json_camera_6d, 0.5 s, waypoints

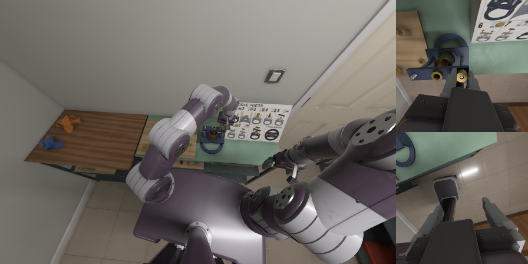R 357 168 603, 0 52 85, 97 20 -12, 94. L 163 -28 844, 0 52 85, 95 26 -16, 26. Camera 934, 0 -52 -85
{"right": {"position": [0.357, 0.168, 0.603], "rotation": [0.230, -0.830, 0.509, 0.973, 0.196, -0.121], "gripper": 0.094}, "left": {"position": [0.163, -0.028, 0.844], "rotation": [0.309, -0.812, 0.495, 0.951, 0.264, -0.160], "gripper": 0.026}}

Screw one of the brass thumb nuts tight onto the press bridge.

{"right": {"position": [0.357, 0.168, 0.603], "rotation": [0.230, -0.830, 0.508, 0.973, 0.195, -0.122], "gripper": 0.094}, "left": {"position": [0.163, -0.027, 0.844], "rotation": [0.987, -0.138, 0.084, 0.161, 0.844, -0.512], "gripper": 0.015}}
